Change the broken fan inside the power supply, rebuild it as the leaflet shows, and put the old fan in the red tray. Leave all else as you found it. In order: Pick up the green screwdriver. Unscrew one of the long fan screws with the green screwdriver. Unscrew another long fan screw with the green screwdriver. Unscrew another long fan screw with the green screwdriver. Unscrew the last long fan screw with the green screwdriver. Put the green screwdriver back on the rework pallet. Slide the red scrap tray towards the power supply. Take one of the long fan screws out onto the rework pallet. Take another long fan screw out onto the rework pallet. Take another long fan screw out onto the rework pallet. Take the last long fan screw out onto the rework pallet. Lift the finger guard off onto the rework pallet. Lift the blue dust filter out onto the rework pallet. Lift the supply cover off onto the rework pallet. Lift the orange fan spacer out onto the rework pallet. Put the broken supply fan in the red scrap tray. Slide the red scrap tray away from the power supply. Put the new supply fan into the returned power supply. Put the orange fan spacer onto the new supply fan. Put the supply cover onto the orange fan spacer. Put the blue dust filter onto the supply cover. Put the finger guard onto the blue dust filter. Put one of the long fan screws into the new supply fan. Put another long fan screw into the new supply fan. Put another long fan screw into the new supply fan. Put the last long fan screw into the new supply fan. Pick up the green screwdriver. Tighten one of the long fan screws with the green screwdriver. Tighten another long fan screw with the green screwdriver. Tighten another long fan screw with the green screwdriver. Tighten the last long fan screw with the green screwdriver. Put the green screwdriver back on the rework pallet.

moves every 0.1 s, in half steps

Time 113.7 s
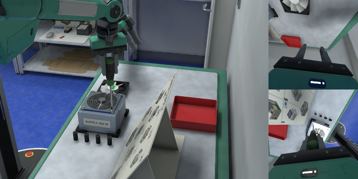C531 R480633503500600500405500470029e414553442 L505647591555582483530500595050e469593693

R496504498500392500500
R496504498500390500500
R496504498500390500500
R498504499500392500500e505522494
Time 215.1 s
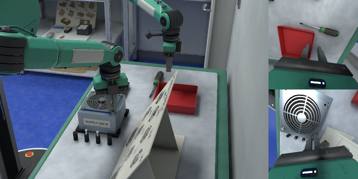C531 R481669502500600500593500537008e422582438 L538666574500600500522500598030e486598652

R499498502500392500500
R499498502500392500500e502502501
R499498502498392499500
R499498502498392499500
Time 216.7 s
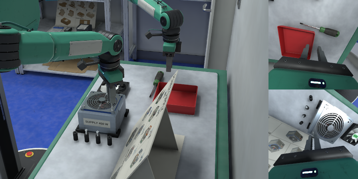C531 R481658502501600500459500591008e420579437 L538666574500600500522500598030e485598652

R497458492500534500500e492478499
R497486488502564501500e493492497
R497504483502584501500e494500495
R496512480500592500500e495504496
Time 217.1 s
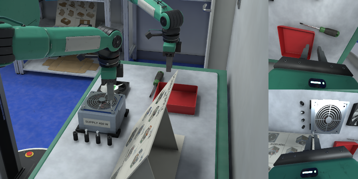C531 R480656499500600500509500600008e417575435 L538666574500600500522500598030e485598652

R495516478500594500500e495504496
R494514480500594500500e495504496
R496514480500596500500e495502496
R496514480502596501500e495504496
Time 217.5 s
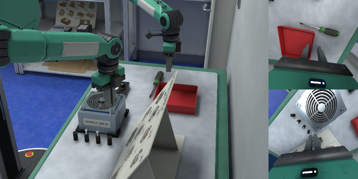C531 R480660494500600500573500568008e415576434 L538666574500600500522500598030e486598652

R496514479503596499500e494506495
R496514479500596500500e495504496
R496514480500596500500e497506497
R496514480501596498500e495506496
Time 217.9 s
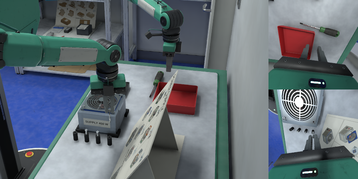C531 R479663490500600500599500510008e413576432 L538666574500600500522500598030e485598652

R496514480501596498500e494506495
R496514480500596500500e497506497
R496516480500588500500e497506497
R496522485500576500500e501508498
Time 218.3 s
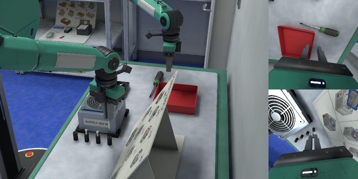C531 R479667485500600500578500437008e411577431 L538666574500600500522500598030e485598652

R497530492500544500500
R498534499500516500500
R497522501
R497506501
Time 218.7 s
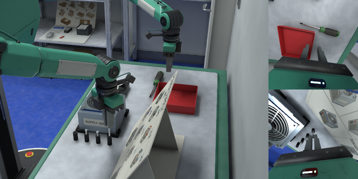C531 R479673484500600500568500427008e412580431 L538666574500600500522500598030e485598652

hold
hold
hold
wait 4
R497500501
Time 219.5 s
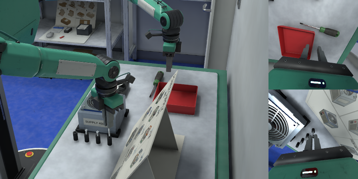C531 R478673484500600500569500427008e412580431 L538666574500600500522500598030e485598652

R497502501
R497502501
R499502502
R499502502
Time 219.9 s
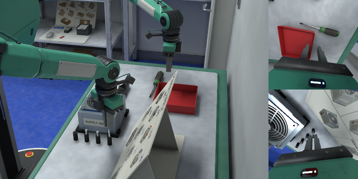C531 R478674484500600500569500427008e412580431 L538666574500600500522500598030e485598652

R497502501
R497504501
hold
R499504502
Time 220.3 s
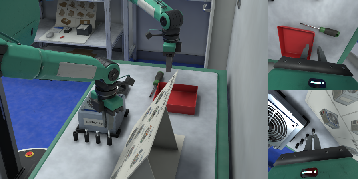C531 R478675484500600500568500427008e413581431 L538666574500600500522500598030e485598652

R499506502
R499508502
R497510501
R497510501
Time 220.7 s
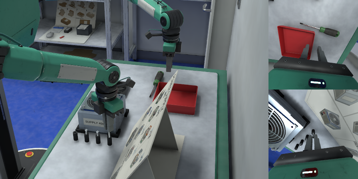C531 R478677484500600500569500427008e413582431 L538666574500600500522500598030e485598652

R497508501
R499508502
R499508502
R499508502
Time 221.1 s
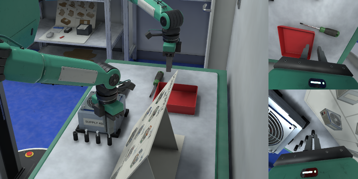C531 R479680484500600500568500427008e414583431 L538666574500600500522500598030e485598652

R498508504
R497510503
R497510501
R499506502
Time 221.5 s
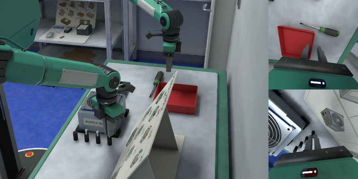C531 R478682484500600500568500427008e414584432 L538666574500600500522500598030e485598652

R497498501
R497498501
hold
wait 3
R499498502500500500512
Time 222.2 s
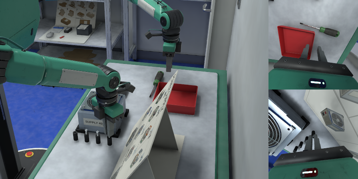C531 R478682484500600500568500427008e414584431 L538666574500600500522500598030e485598652

hold
hold
hold
hold
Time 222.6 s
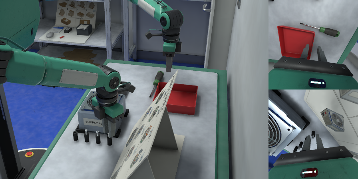C531 R478682484500600500568500427020e414584432 L538666574500600500522500598030e485598652

hold
hold
R497482501
R497456501
R493442506500514500500
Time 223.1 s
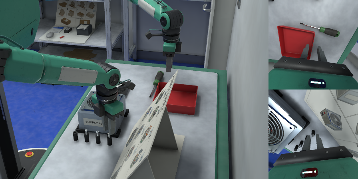C531 R479678484500600500569500427020e413583431 L538666574500600500522500598030e485598652

R485442513500536500500
R477456522500560500500
R471470531500582500500e500480504
R466480535500592500500e504480506
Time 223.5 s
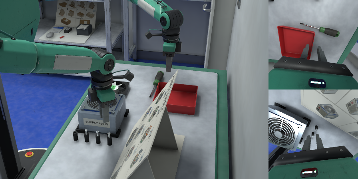C531 R474668489500600500532500405020e411578430 L538666574500600500522500598030e485598652

R464482536500594500500e504484506
R465482535502594501500e504486506
R465482535502596501500e504486506
R465482535500596500500e506486507
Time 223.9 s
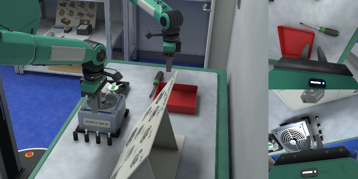C531 R467665496500600500461500408020e410574431 L538666574500600500522500598030e485598652

R465482535500594500500e506484507
R466480535502596501500
R466480535502596501500
R465486533500590500500
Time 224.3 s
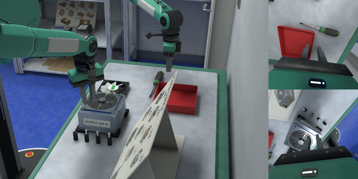C531 R460661504500600500409500458020e411571432 L538666574500600500522500598030e485598652

R469492530500582500500e512488512
R477508522502560501500e513494510
R489528510502526501500
R497530503
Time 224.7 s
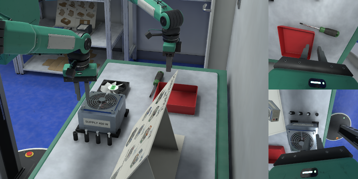C531 R455663508500600500400500499020e413570434 L538666575500600500522500598030e486598652

hold
hold
R497498501
hold
